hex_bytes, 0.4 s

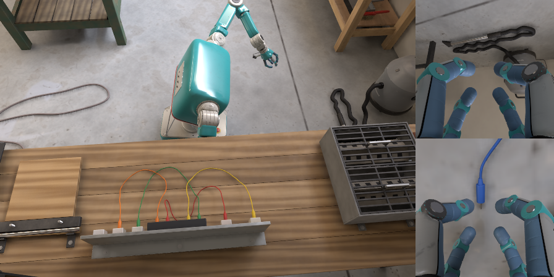R 125 1949 649, 0 100 0, 59 0 -81, 36, tips 0 -25 123, 25 0 123, 0 25 123, -25 0 123. L 458 1459 1377, 63 76 -18, -33 47 82, 32, tips 0 23 123, 23 0 123, 0 -23 123, -23 0 123. Base. Camera 2015, 1 88 48, 100 -1 0

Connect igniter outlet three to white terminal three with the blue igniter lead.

8047DD86A800800800C3D8008367F47A98007E58007AC7E58558007E6800800800800800800BDD8008008008008008008008008008008008008138027F8
